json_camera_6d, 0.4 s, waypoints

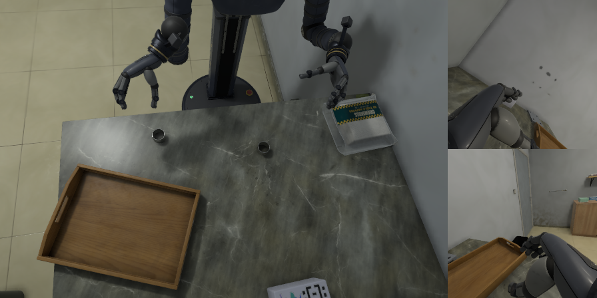R -236 -126 750, -6 93 35, -93 8 -35, 64, tips 15 8 124, 21 86 126, 4 86 125, -12 87 122, -27 87 110. L 270 -179 783, -84 51 -18, -53 -70 47, 96, tips 15 12 123, 21 -106 124, 4 -106 125, -13 -107 122, -28 -104 102. Camera 899, 9 -36 -93
{"right": {"position": [-0.236, -0.126, 0.750], "rotation": [0.355, 0.351, -0.866, -0.933, 0.075, -0.352], "gripper": 0.064, "thumb": [0.015, 0.008, 0.124], "index": [0.021, 0.086, 0.126], "middle": [0.004, 0.086, 0.125], "ring": [-0.012, 0.087, 0.122], "little": [-0.027, 0.087, 0.110]}, "left": {"position": [0.270, -0.179, 0.783], "rotation": [-0.114, -0.497, -0.860, -0.533, -0.701, 0.475], "gripper": 0.096, "thumb": [0.015, 0.012, 0.123], "index": [0.021, -0.106, 0.124], "middle": [0.004, -0.106, 0.125], "ring": [-0.013, -0.107, 0.122], "little": [-0.028, -0.104, 0.102]}}

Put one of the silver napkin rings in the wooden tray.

{"right": {"position": [-0.226, -0.075, 0.903], "rotation": [0.490, 0.574, -0.656, -0.871, 0.357, -0.338], "gripper": 0.064, "thumb": [0.015, 0.007, 0.125], "index": [0.021, 0.087, 0.126], "middle": [0.004, 0.086, 0.125], "ring": [-0.012, 0.087, 0.122], "little": [-0.028, 0.089, 0.109]}, "left": {"position": [0.270, -0.179, 0.783], "rotation": [-0.114, -0.497, -0.860, -0.533, -0.700, 0.475], "gripper": 0.096, "thumb": [0.015, 0.012, 0.123], "index": [0.021, -0.106, 0.124], "middle": [0.004, -0.106, 0.125], "ring": [-0.013, -0.107, 0.122], "little": [-0.028, -0.104, 0.102]}}
